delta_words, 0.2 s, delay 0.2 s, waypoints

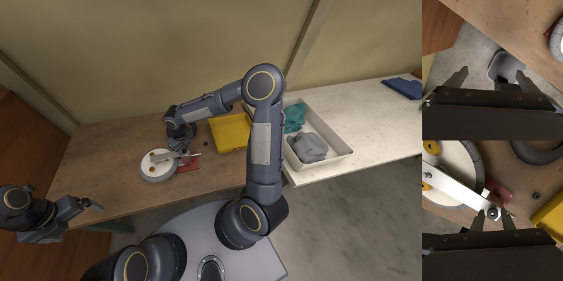R -132 583 370, 0 100 0, 62 0 79, 36. L -418 517 57, 0 100 0, 73 0 68, 110. Base. Camera 1508, 0 80 59, 100 0 0

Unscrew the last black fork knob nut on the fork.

R right 0 cw 52 L left 1 tipaway 0 B500500500
